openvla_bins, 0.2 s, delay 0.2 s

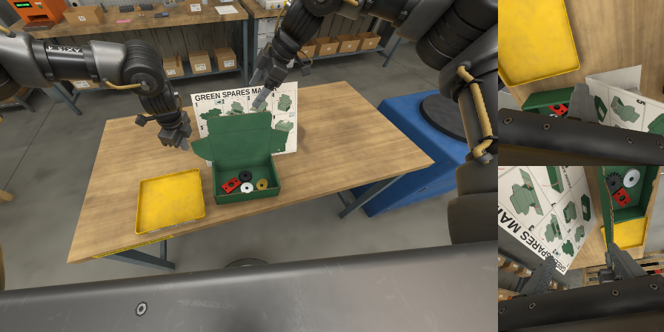R 18 -228 538, -48 45 75, 9 88 -47, 85. L -226 -68 614, -2 48 87, 19 -86 48, 0. Base. Head -5 55. Camera 642, 0 -57 -82

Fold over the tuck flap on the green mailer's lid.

128 133 133 128 128 128 196 128 128 128 128 128 128 0 128 128 128 128 128
